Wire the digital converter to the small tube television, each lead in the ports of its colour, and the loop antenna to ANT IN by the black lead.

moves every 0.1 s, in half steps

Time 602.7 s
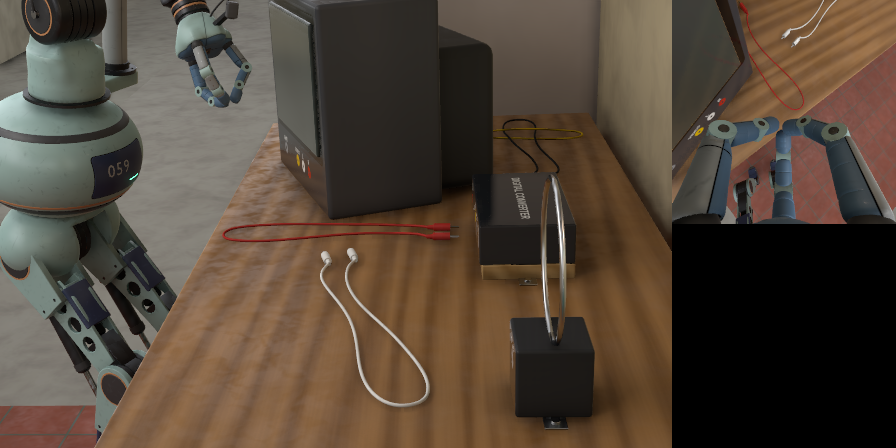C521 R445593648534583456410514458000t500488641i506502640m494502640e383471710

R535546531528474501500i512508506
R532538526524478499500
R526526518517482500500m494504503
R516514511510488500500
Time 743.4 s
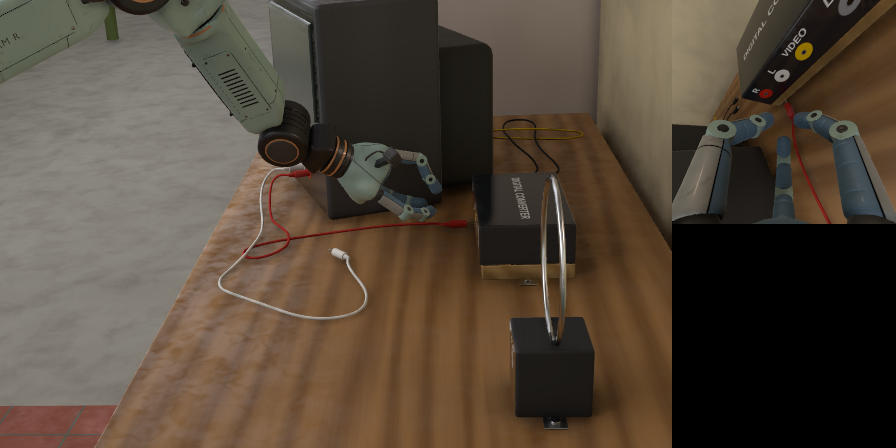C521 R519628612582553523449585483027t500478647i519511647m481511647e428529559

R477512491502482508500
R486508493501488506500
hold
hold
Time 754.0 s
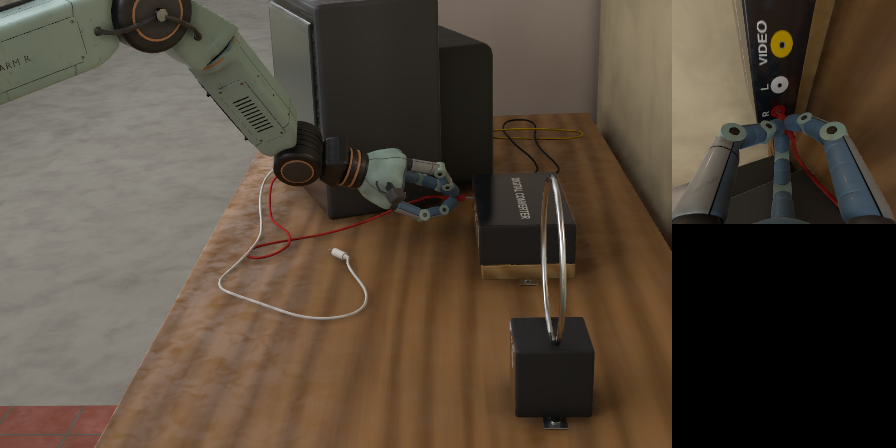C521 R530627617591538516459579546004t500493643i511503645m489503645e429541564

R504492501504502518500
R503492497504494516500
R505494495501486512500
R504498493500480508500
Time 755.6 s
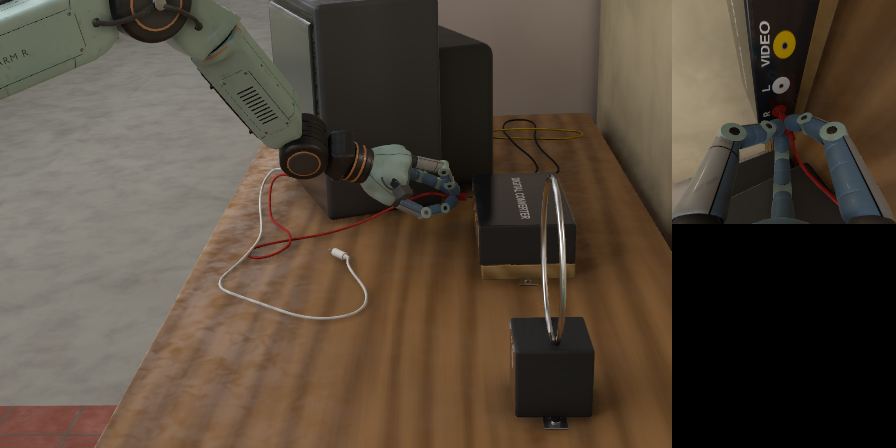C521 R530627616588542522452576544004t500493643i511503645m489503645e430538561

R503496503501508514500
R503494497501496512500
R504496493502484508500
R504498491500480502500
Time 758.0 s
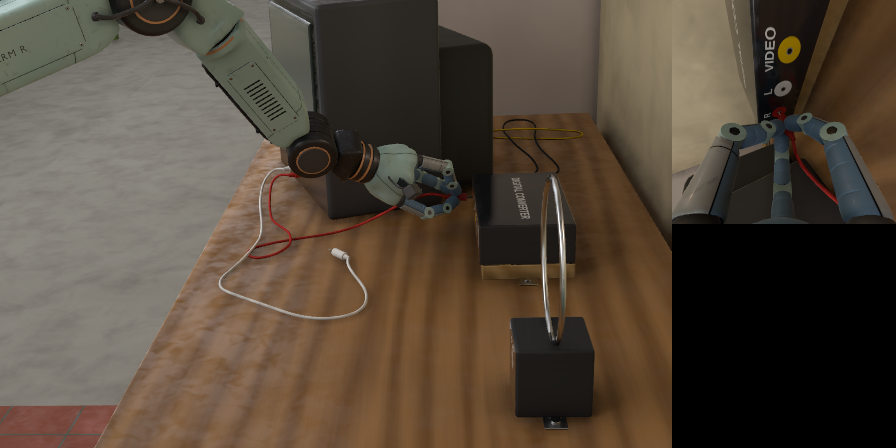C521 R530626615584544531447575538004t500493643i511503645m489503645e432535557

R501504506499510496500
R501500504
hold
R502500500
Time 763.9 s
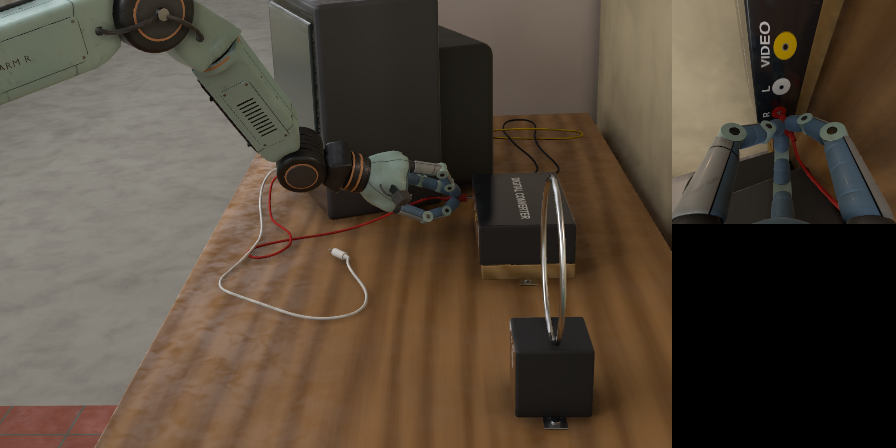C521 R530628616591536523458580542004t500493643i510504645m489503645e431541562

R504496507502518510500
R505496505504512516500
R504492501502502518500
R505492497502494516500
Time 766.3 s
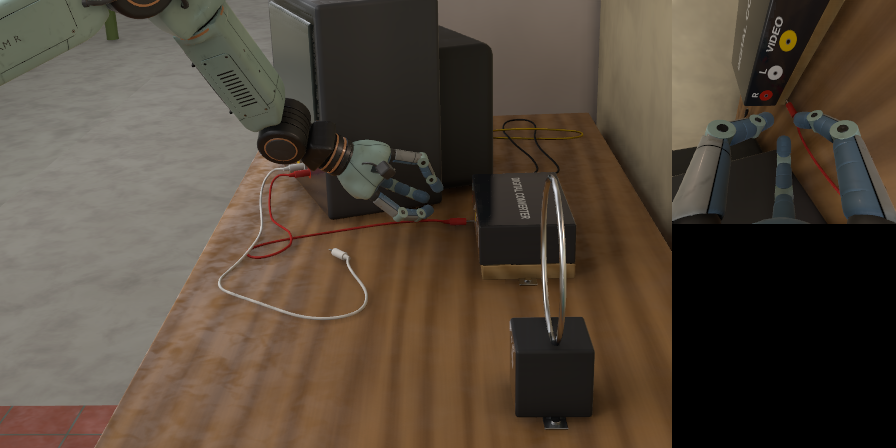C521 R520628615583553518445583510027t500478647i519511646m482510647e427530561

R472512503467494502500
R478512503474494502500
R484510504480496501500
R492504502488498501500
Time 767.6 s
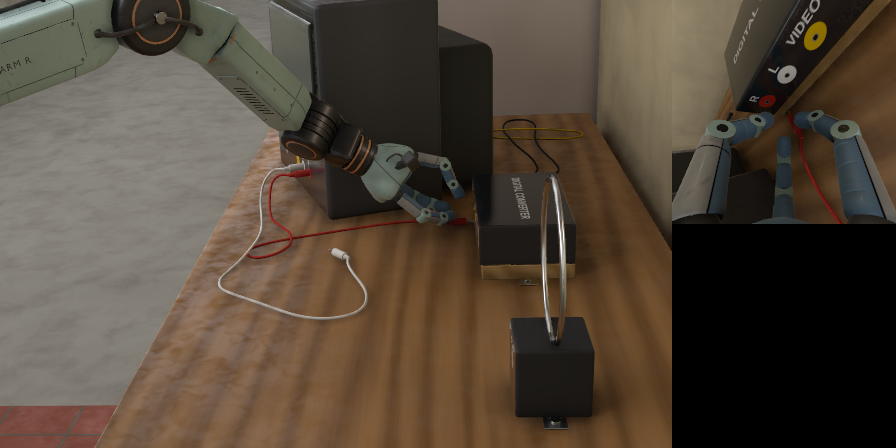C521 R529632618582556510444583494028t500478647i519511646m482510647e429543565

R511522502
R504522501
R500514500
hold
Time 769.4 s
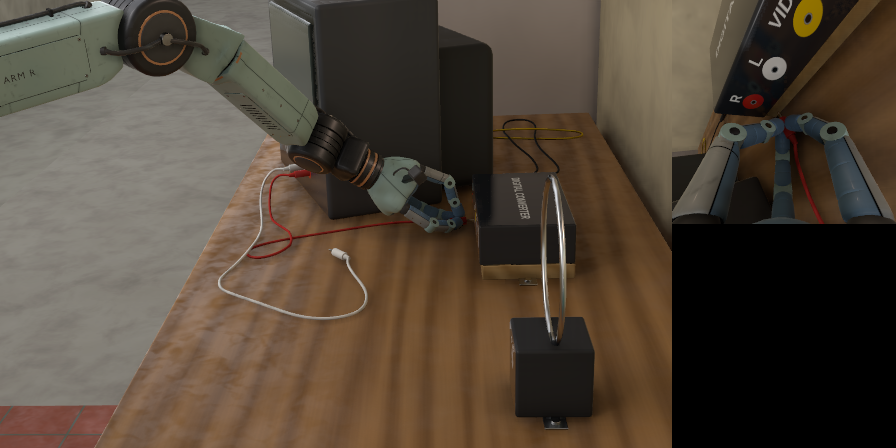C521 R531638619582556510445583494005t500492644i511503645m488505645e430549566

Ri490497495
Rm509497496
R496494501i489498495
R492488502
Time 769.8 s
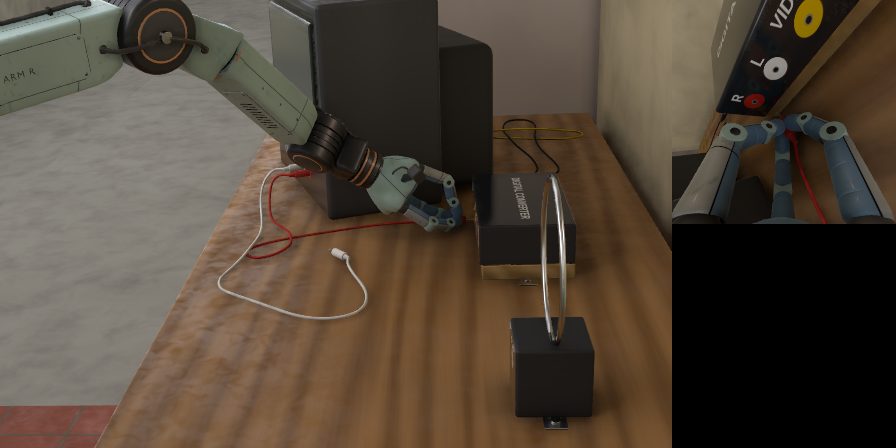C521 R531637619582556510445583494005t500493643i511502645m488504645e430548566

R480482503
R470478503
R466472504
R470468503i489499495
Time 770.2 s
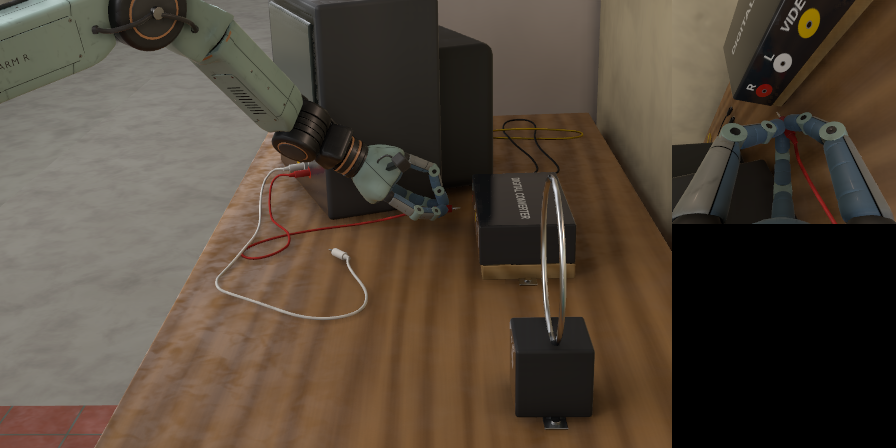C521 R525632620582556510445583494005t500493643i511502645m488504645e428541566

R480468503
R490472500
R496484501m510497495
hold
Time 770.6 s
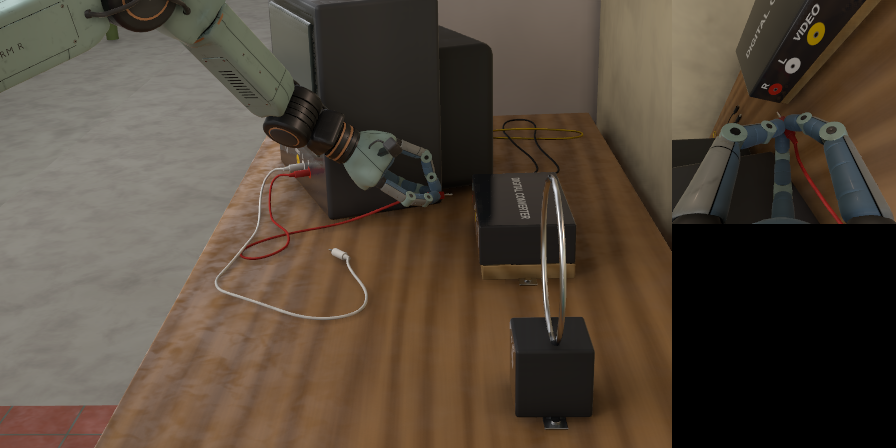C521 R523627620582556510445583494004t500493643i511503645m488504645e426535566

hold
hold
R499482486497502503500
R499464469494504508500
R497458451489506515500
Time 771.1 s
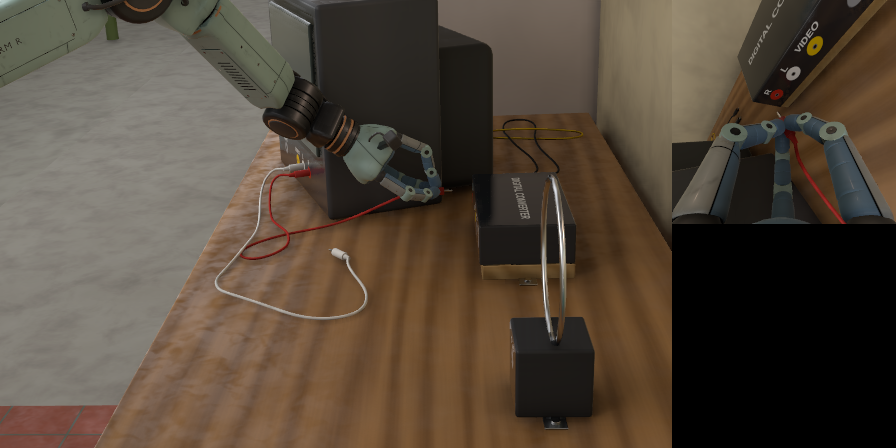C521 R523623617581558508443582493004t500493643i511503645m488504645e425531564

R494464440489506521500
R491468436491504525500
R489472435494500526500t500501500
R491476428495492524500
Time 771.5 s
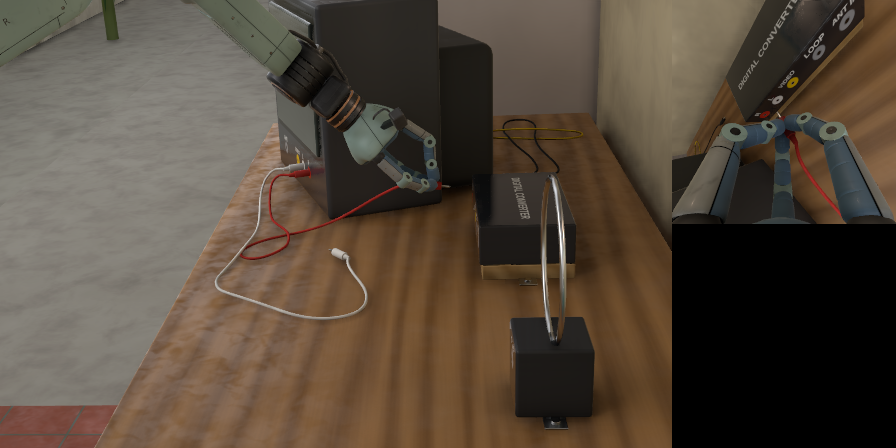C521 R521616604571571502430570489004t500493643i511503645m488504645e425519556

R497478417498482519500i489499495
R505482406503474512500
R509486401504468507500
R508488404504466501500
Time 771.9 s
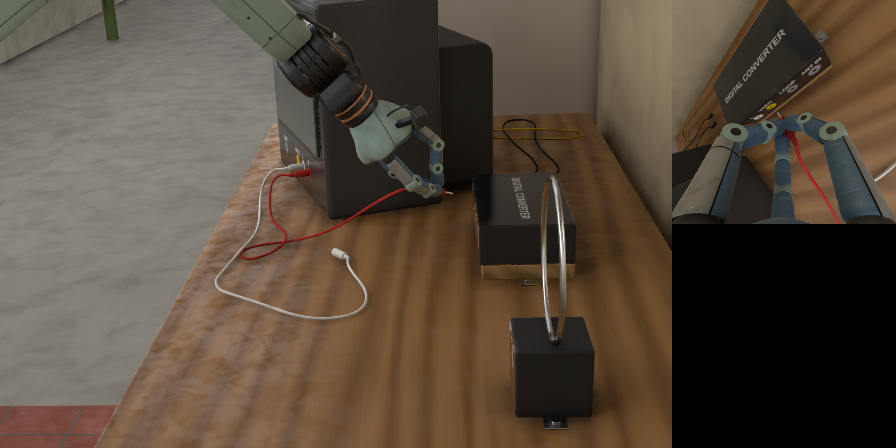C521 R521612584562577514427563476005t500493644i511503645m488504645e426508541

R504490413508468498500
R498494433508472498500
R499496453507478494500
R501498463506482492500i489500495
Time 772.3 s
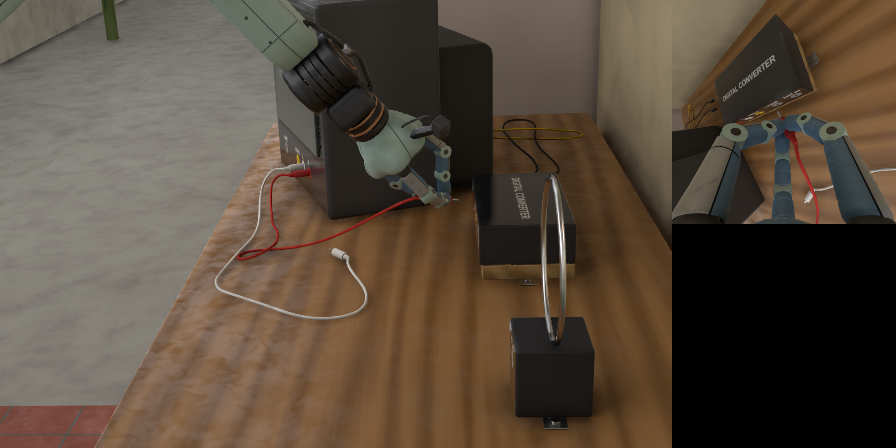C521 R522610570559575531434567465005t500493644i511503645m488504645e426503528

R505500460508480490500
R506502457509476488500
R511506458513474485500
R516512463514474482500
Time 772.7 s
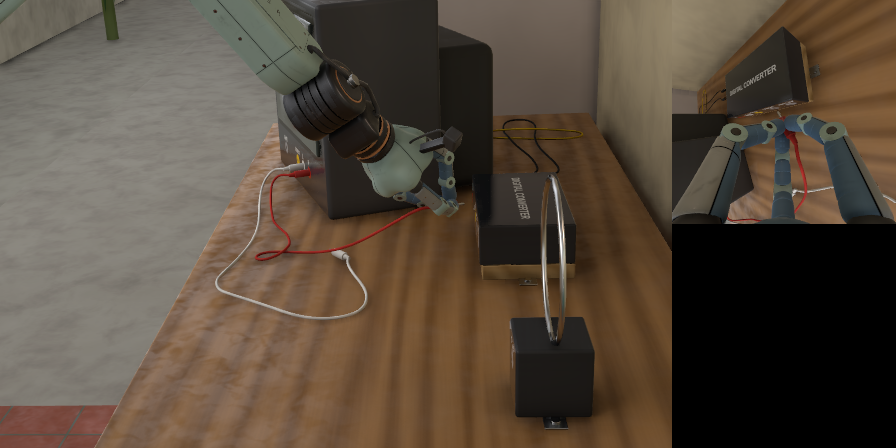C521 R523610563559568544445574460004t500493644i511503645m488504645e429505520

R521516476513478485500
R527518494509484488500
R521516503506492492500
R511508504i489499495m511498495
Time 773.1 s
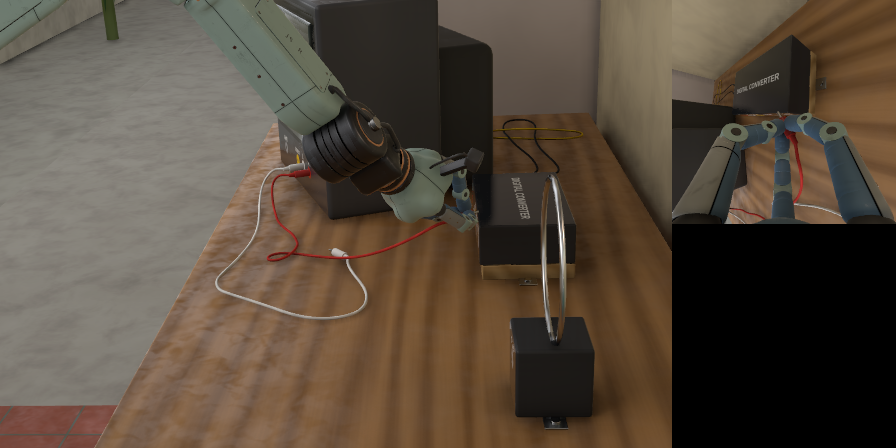C521 R528614559558557558459582460004t500493644i511503645m488504645e435512516

hold
hold
hold
hold
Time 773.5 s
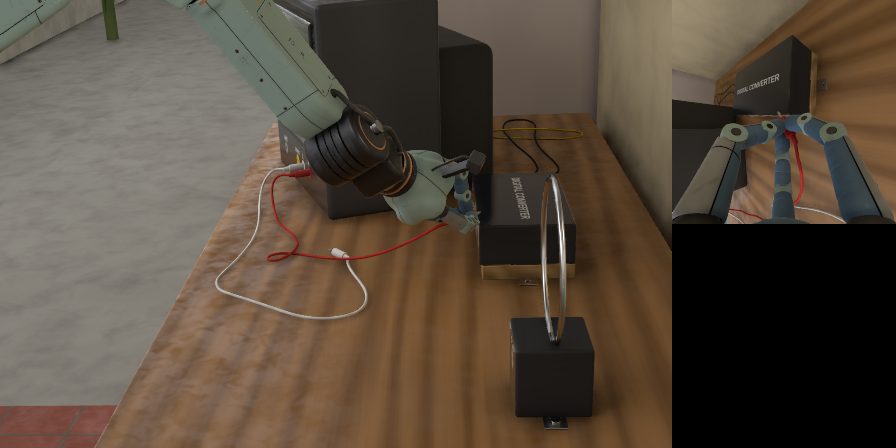C521 R529614560559557558460582461004t500493644i511503645m488504645e435513516

R511502510500498500500
R523506517500496500500
R525510519500496500500
R521510518
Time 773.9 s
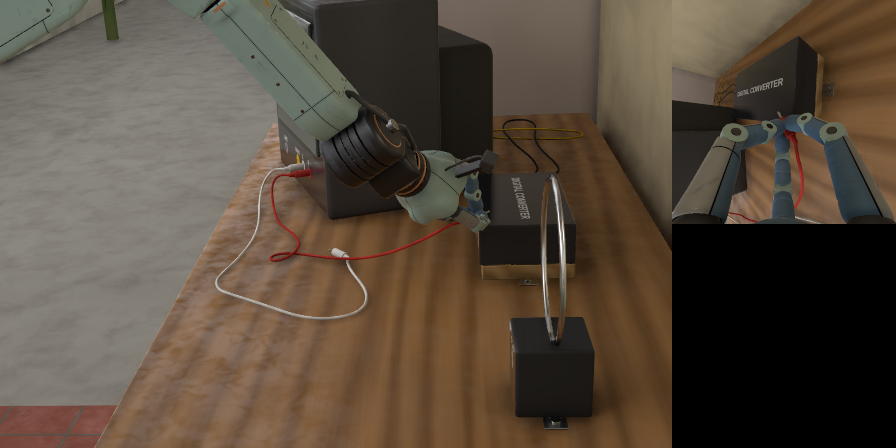C521 R533615563557557559461582459004t500493644i511503645m488504645e437516517

R515510513500498498500
R511510510
R505506505
R502502501
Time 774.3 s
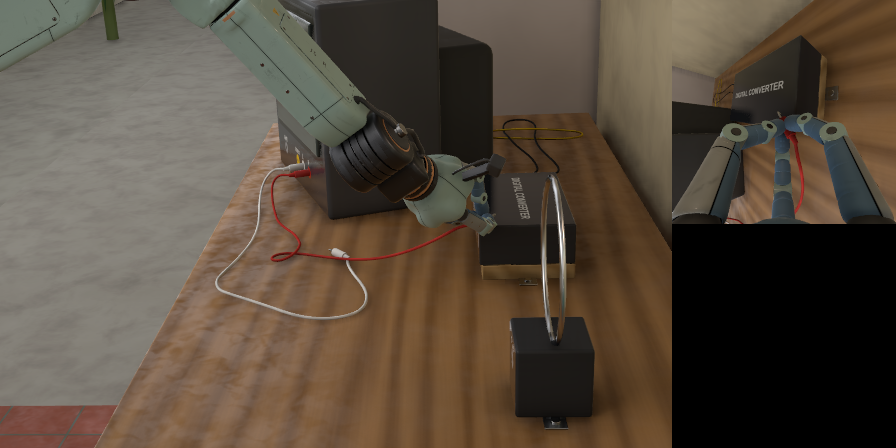C521 R535617565557556560462583459004t500493644i511503645m488504645e439519518

hold
hold
R500504500
R500506502500502500500
R498506500503502497500
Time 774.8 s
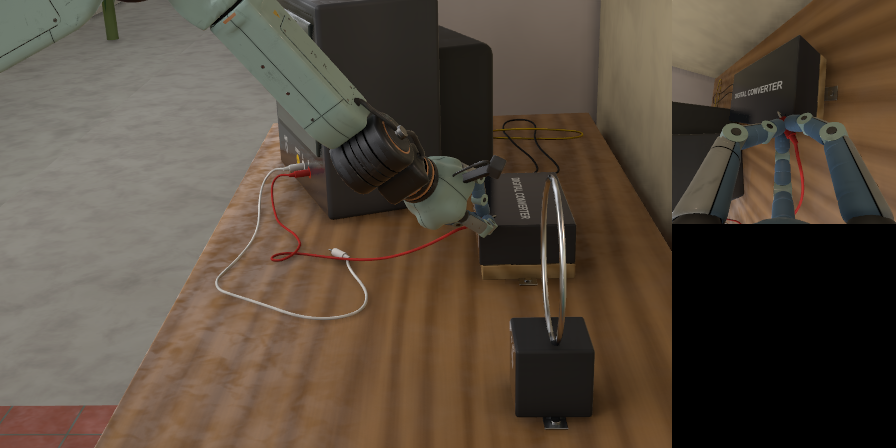C521 R535618565558556559461583459004t500493644i511503645m488504645e439520518

R498506500507504494500
R498508499510504489500
R498510499513504487500m511499495
R498512499515506484500
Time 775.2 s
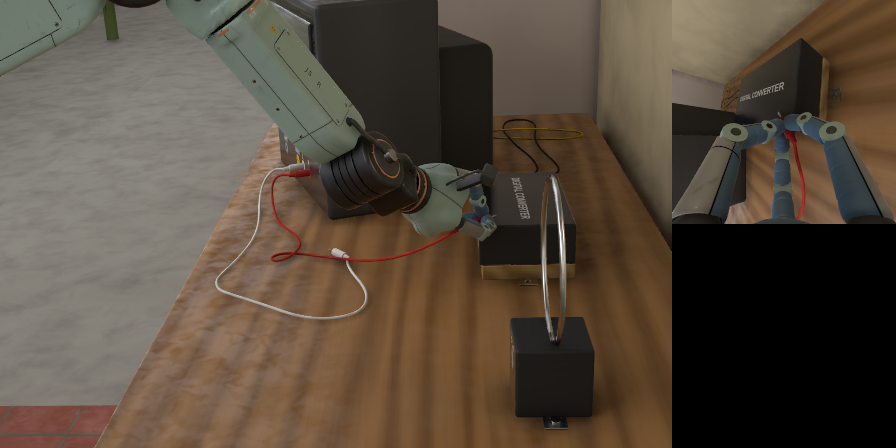C521 R535618565562549561466587465004t500493644i511502645m489504645e440522518

R498514499515508484500
R498514499515506484500i489501496
R498514499513506487500
R498514499512506489500
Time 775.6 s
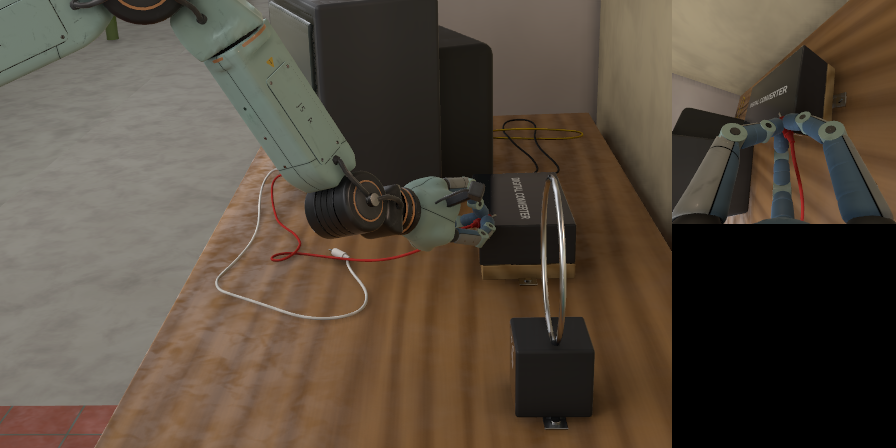C521 R534618565571533563476595478005t500491644i511501645m489502644e442526518

R500512498508504492500m510501496
R500512500
hold
R500510500500500500500
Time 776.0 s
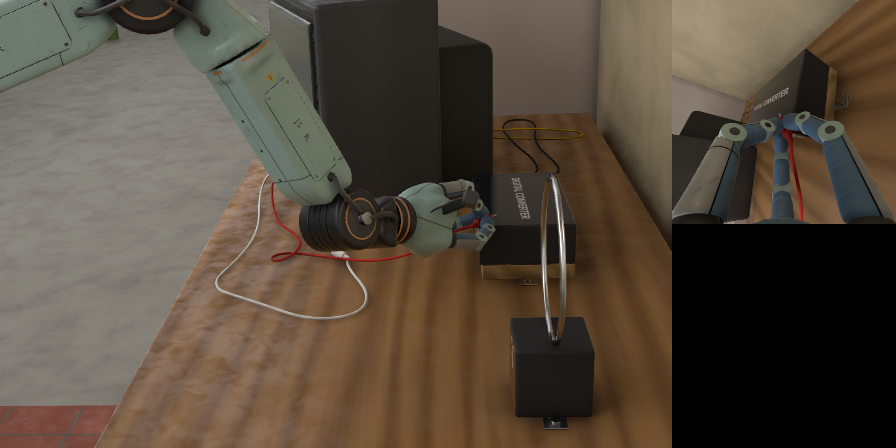C521 R534619565573527563480596482005t500491645i511500645m489502644e443528518

hold
hold
R500512500t500506497i486502494m512501495
Rt500507496i487500494m511497495
R500514500t500502499i496500499m504500499
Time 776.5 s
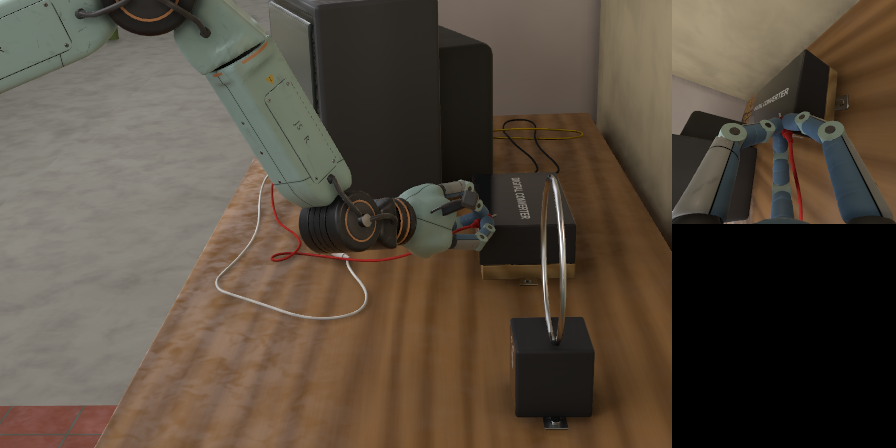C521 R534619565573526563480596483005t500491645i511500645m489501644e443529518

Rt500499501i497504500m502504501
R500510500t500507497i488500495m511501496
Rt500515491i479497488m519496489
R500506500t500518490i476494486m522493486
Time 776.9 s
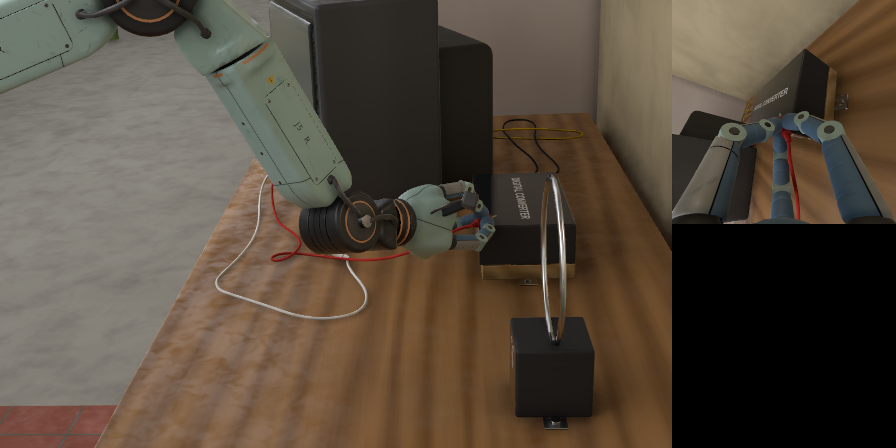C521 R534619565573526563480596483005t500491645i511499644m489501644e443529518

R500506500i477495486
Rt500515491
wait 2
Rt500508496i488497494m511496494
R498510499t500500501i499500500m501500500
R498512499t500498500i502501500m498501500
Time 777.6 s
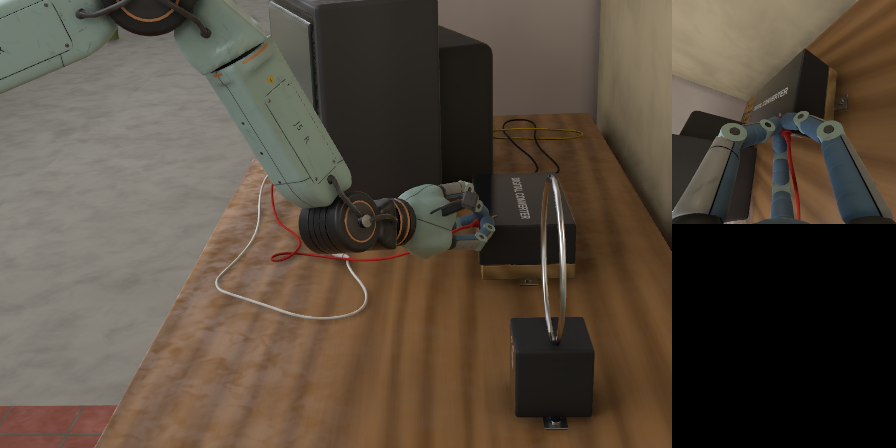C521 R534619564573527563480596482007t500489646i512498645m488501645e443529518

R500514498t500498499i502502500m498502500
R500514500
hold
Rm501500500
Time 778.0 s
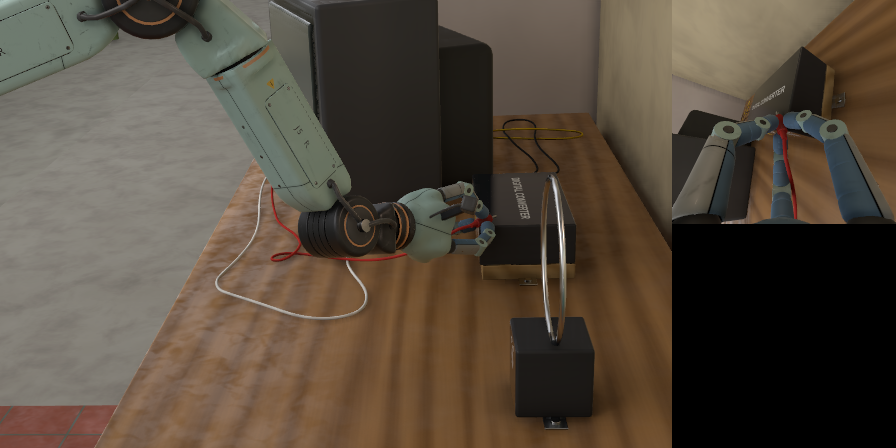C521 R534620564573527563480596482013t500484646i513500645m486503645e443529518

Rt500505498
hold
Rt500506498
Rt500500501i495505502m503503502
Rt500499501
R500506500t500498500i495503501
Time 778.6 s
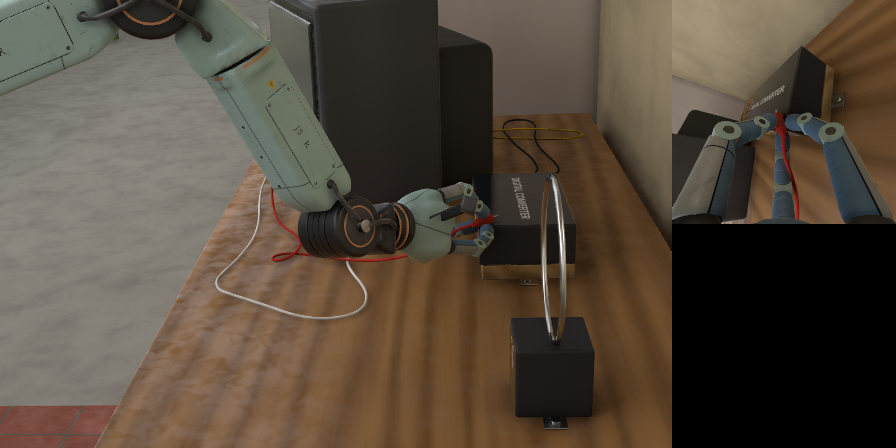C521 R534621564573527563480596482012t500482647i511504647m488505647e443529518

Rt500505498i495500498m504500498
Rt500509497i492497495m508497496
hold
Ri492497496
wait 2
R502502501
hold
R500500500
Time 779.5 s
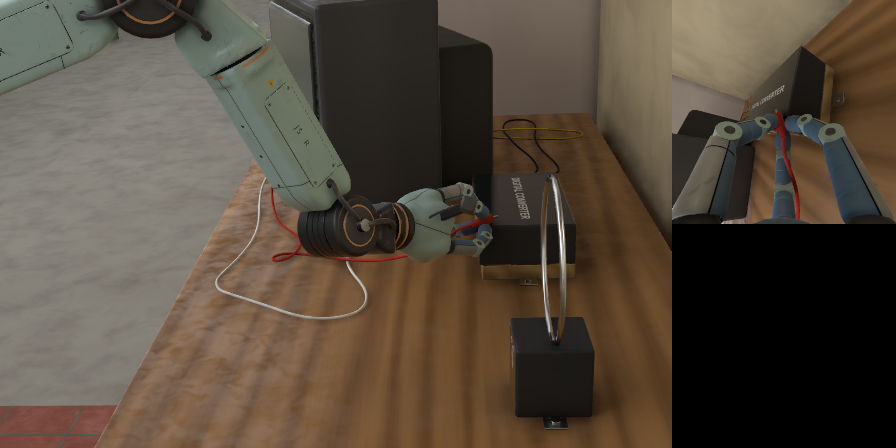C521 R534620564573527563480596482010t500483647i510504646m489505646e443529518

R500498500
R502496501
R502494501t500508497i492496496m507496496
R500494500t500508496i491495495m509495495
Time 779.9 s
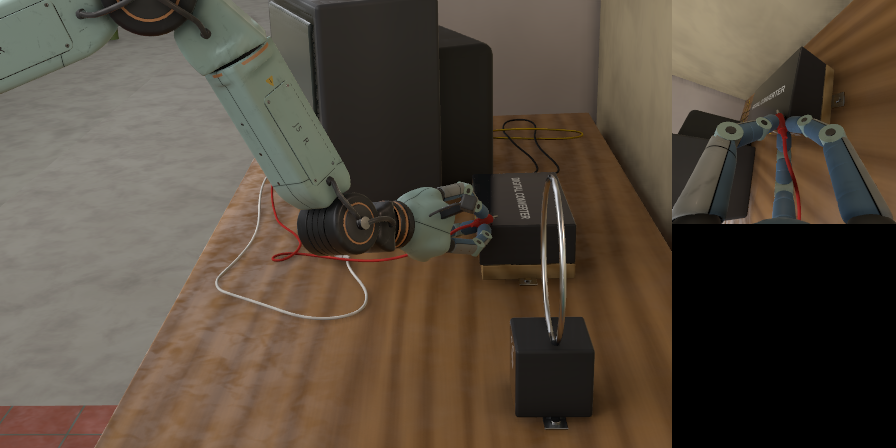C521 R534620564573527563479596482009t500485647i509506646m490506646e443528517

R500494500t500509496i490493494m510494495
R500494498i489493493m510494494
R497492497t500510495i488492493m511493493
R490488492t500511494i487492492m512492492
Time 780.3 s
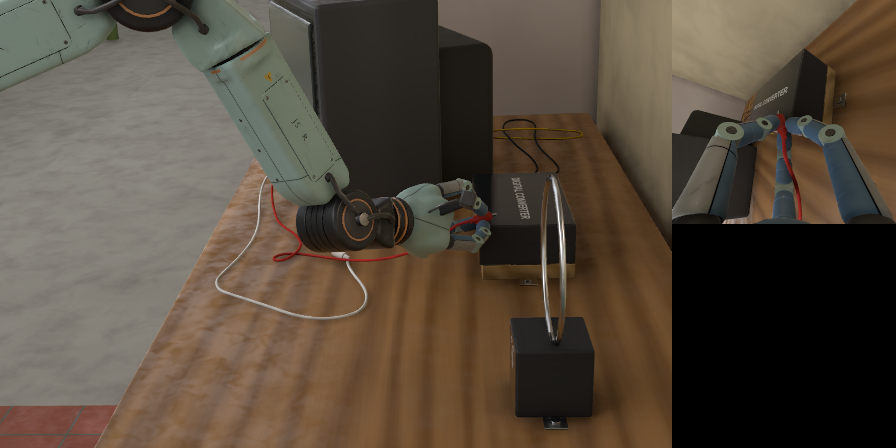C521 R533618564573527563480596482007t500486647i508506646m491506645e442527517

R485484489t500512494i486491491m513492492
hold
R498496499t500513493i485490490m515491491
Rt500514493i484490489m516491490
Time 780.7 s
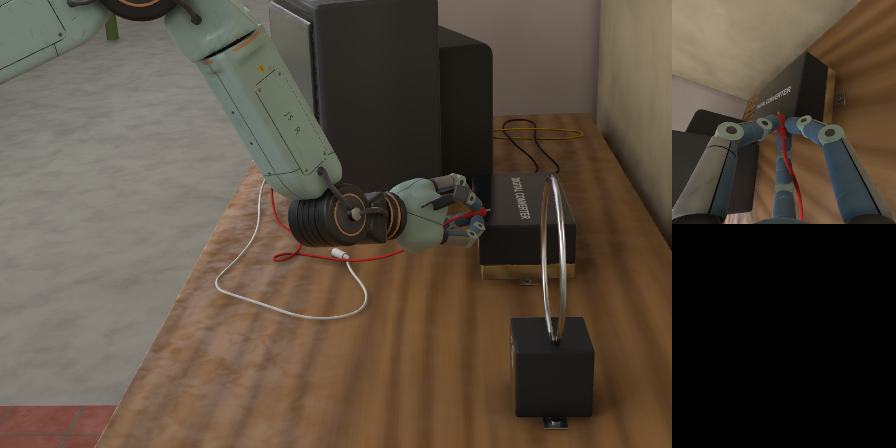C521 R531616562573527563480596482007t500486646i508505646m491505645e441524516

R500500500t500515492i483489488m517490489
R500498500500500502500t500516491i482489487m517489488
R498478500499496506500i481488486m518489487
R495458503497494513500t500517491i480488486m519488487
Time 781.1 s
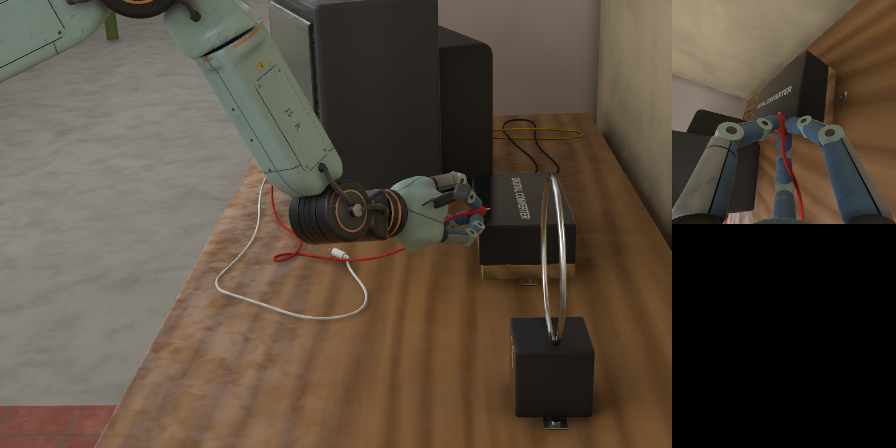C521 R531616562572528563478596482006t500486646i508505645m492505645e440523516

R492460502493492524500t500518490i479487485m520488486
R489472498491494533500t500519490i478487484m521487485
R490480492490500535500
R489482490487506534500
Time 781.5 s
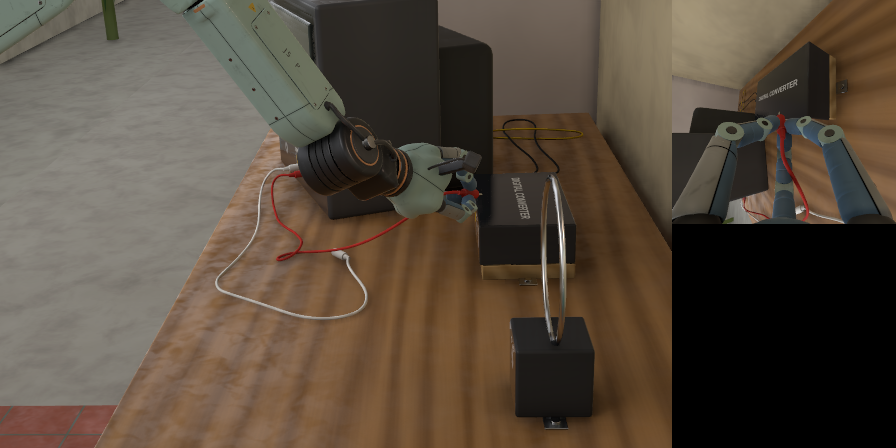C521 R529609562563544564462589476006t500486646i507505645m492505645e435512515

R488482495489514531500
R488482501490520529500
R492488508491526525500
R495492514495532522500
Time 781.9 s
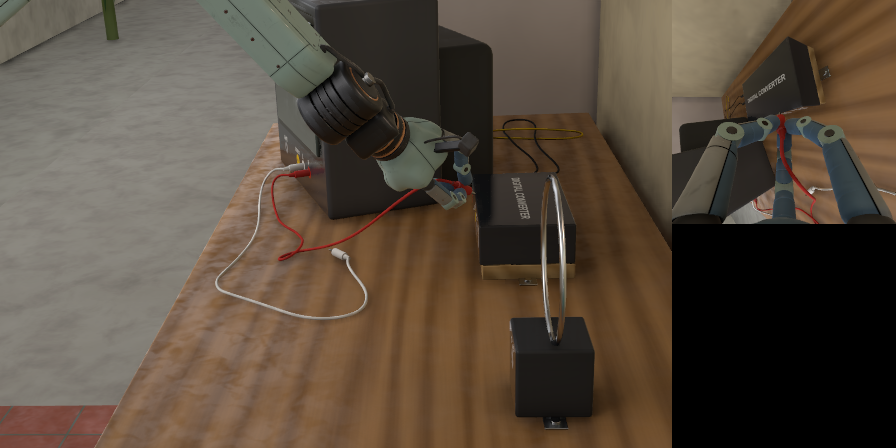C521 R527605561558563551438575477005t500486647i507505645m492505645e429504518

R497494515496534517500
R500496516495536514500
R500496516496536511500
R500496516496536509500
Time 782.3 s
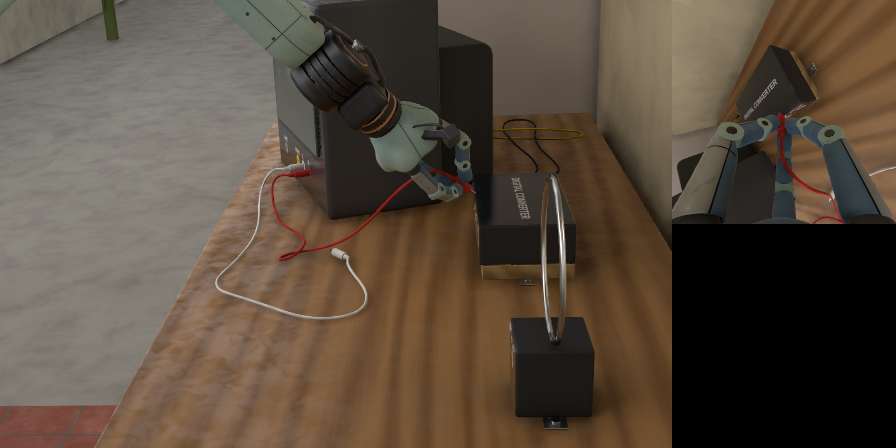C521 R526605564561570536427568491005t500486647i507505645m492505645e426502524

R499494515496538507500
R495494515497538505500
R493492514497538503500
R493488512496538499500
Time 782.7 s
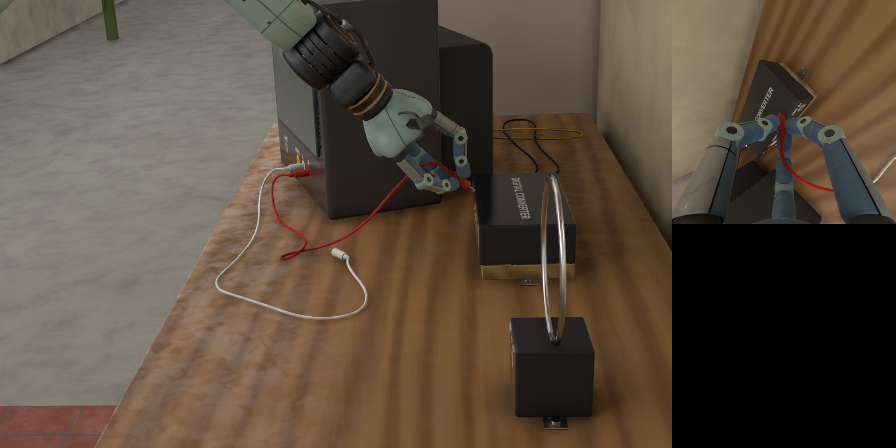C521 R526603566565574516424564510005t500486647i507505645m492505645e423501531

R489484513495538495500
R486480518494536491500
R486470534494526485500
R490464554497516478500
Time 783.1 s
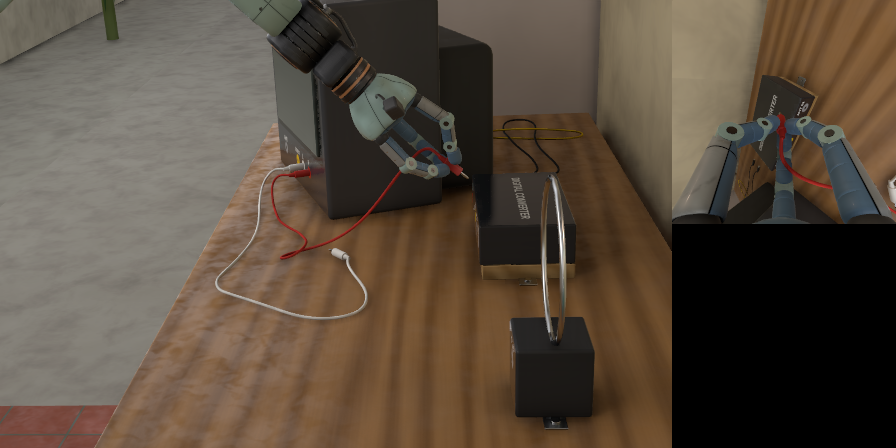C521 R523598571571570494434570528005t500486647i507505645m492505645e420500538

R496466577505504476500
R498474597511496477500
R498488605515492478500
R498508605517492477500
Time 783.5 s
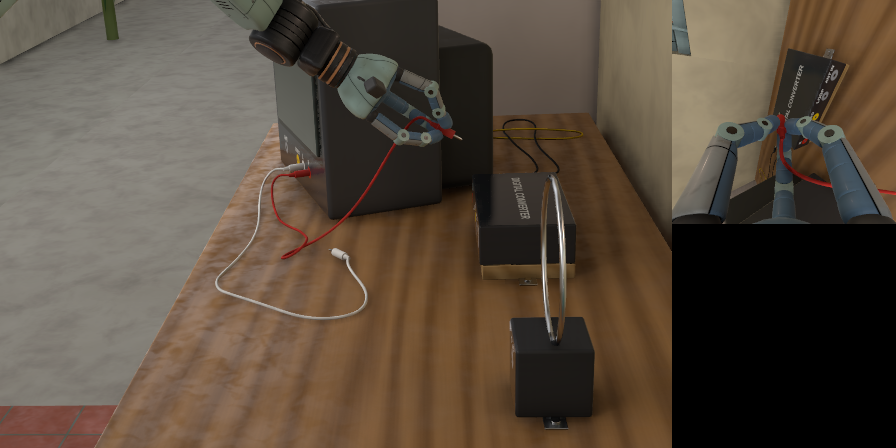C521 R523592587581559497445577532005t500486647i507505645m492505645e418503547

R499538593515494476500
R500566578512498472500
R500588562509500469500
R498602544509500469500
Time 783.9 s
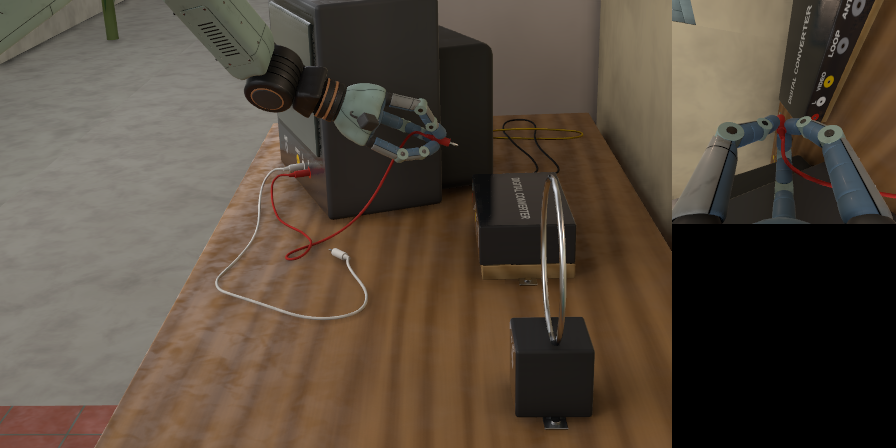C521 R523604607592540504462584539005t500486647i507505645m492505645e422518559

R498610533509498469500
R499604529510496473500
R507582523508496482500
R518558514
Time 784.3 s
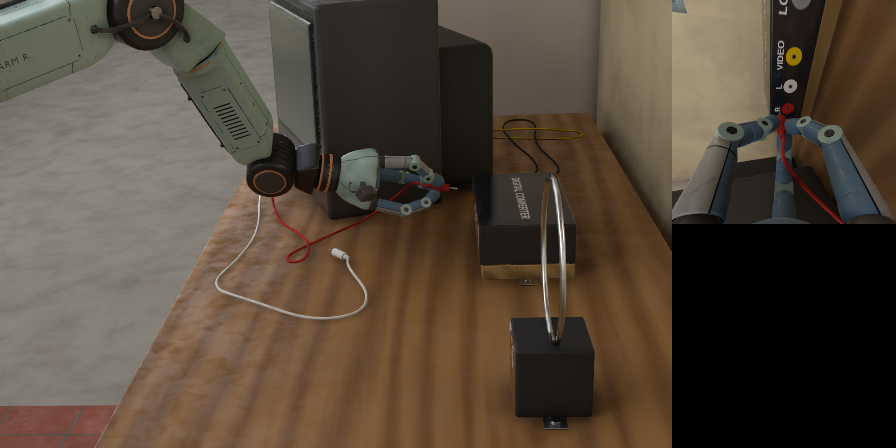C521 R523623614597523508476586544005t500486647i507505645m492505645e427543568

R515530505501498498500
hold
hold
hold
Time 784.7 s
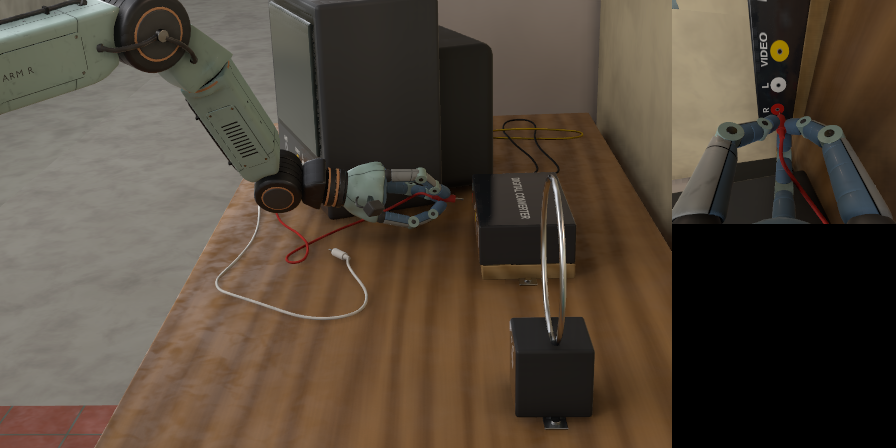C521 R525629615597521509477586545005t500486647i507505645m492505645e428548568

R505502503499504494500
R509502504500508490500
R510502506499508488500
R509500504500508490500
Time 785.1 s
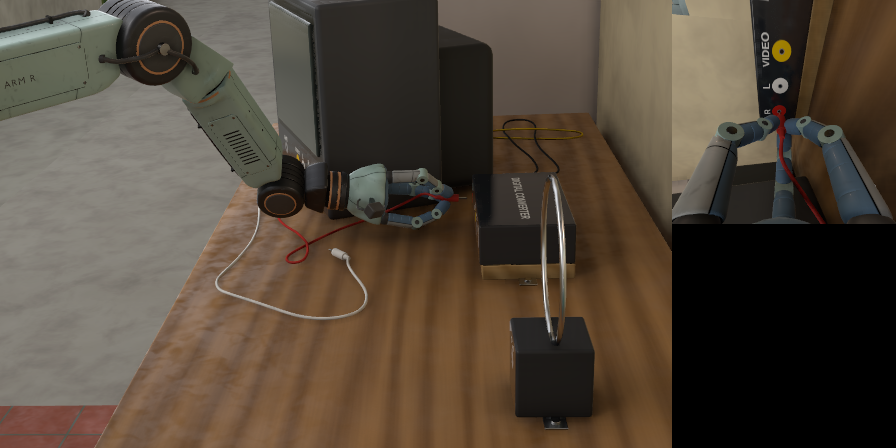C521 R527629616599515505484588545005t500486647i507505645m492505645e427554570

R509500504
R507502504500502498500
R507500504
R507500503
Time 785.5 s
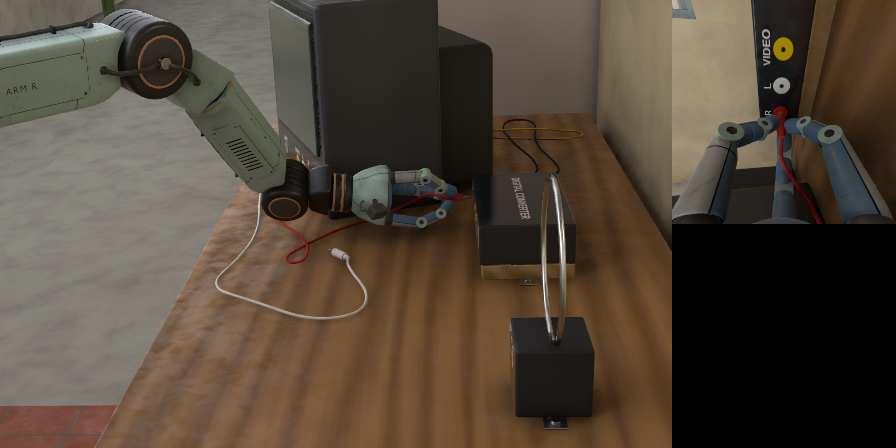C521 R529629617599512502488588546005t500486647i507505645m492505645e427557571

R506500501
R506500499
R506500499
hold
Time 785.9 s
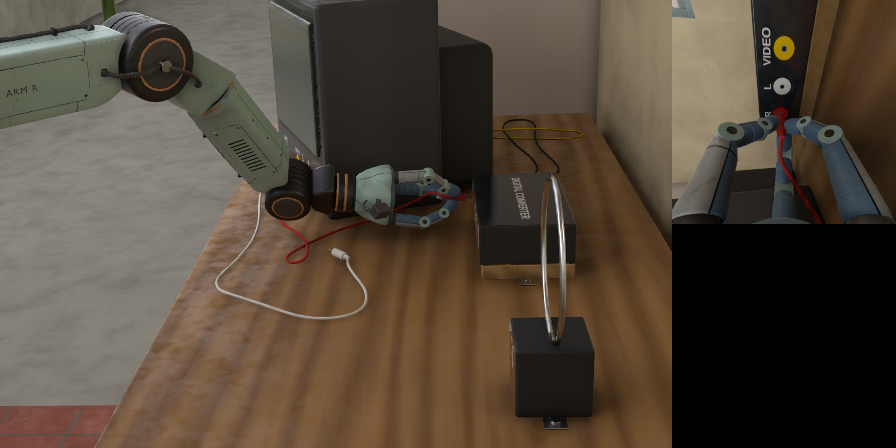C521 R530629617599512503488588546005t500486647i506505645m492505645e427558570

R504500499
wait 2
R504500499502500500500
R506500501510500500500t500521488i478485483m523487483
R508502500518500498500i477485482
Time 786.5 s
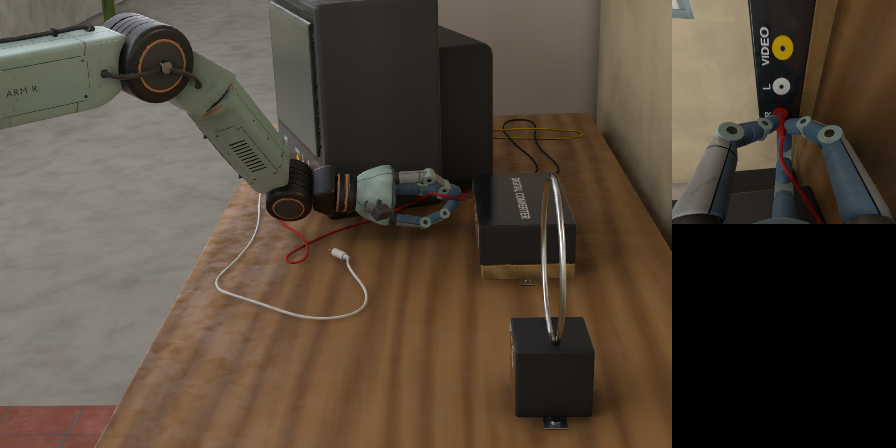C521 R530629617599512503488587548005t500486647i506505645m492505645e427558570

R510502500522500499500
R514502499520500499500
R516502498500500500500
R516502498476500502500
